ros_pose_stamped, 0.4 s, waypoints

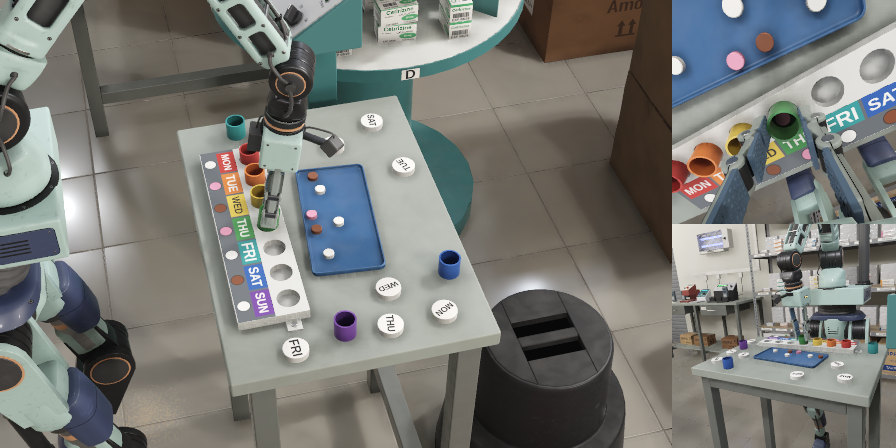R 420 -8 57, -17 4 -99, -26 -97 1, 34. Camera 226 -1313 1329, 16 69 -71, 97 -24 -1
pose: {position: {x: 0.4198, y: -0.0082, z: 0.0566}, orientation: {x: -0.988, y: 0.130, z: 0.085, w: 0.008}}
gripper: {position: 0.0335}

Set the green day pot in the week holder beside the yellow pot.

pose: {position: {x: 0.4145, y: -0.0069, z: 0.0479}, orientation: {x: -0.991, y: 0.132, z: 0.017, w: -0.002}}
gripper: {position: 0.0277}
